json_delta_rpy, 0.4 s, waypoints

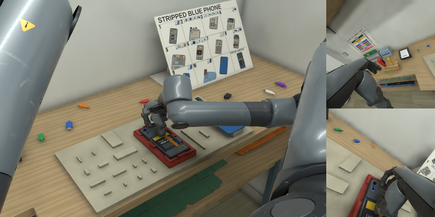R 510 -334 32, 0 0 -100, 79 -61 0, 10, tips 17 27 104, 26 63 106, 6 44 69, -13 40 61. L 513 196 407, 0 0 -100, -100 0 0, 96, tips 17 13 122, 29 -106 123, 6 -107 125, -18 -107 121. Base. Camera 125 413 662, 36 -76 -55, -90 -43 1

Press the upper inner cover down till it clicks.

{"right": {"position": {"x": -0.3, "y": -2.1, "z": -1.4}, "rotation": {"roll": -0.1, "pitch": 0.8, "yaw": -0.1}, "grip": 0.24, "thumb": {"thumb_x": 0.2, "thumb_y": -11.0, "thumb_z": 13.2}, "index": {"index_x": 1.5, "index_y": 15.2, "index_z": 13.2}, "middle": {"middle_x": 0.0, "middle_y": 0.0, "middle_z": 1.2}, "ring": {"ring_x": 0.0, "ring_y": 0.0, "ring_z": 1.2}}, "left": {"position": {"x": 3.4, "y": -1.8, "z": -0.8}, "rotation": {"roll": 0.1, "pitch": 0.2, "yaw": 0.0}}}
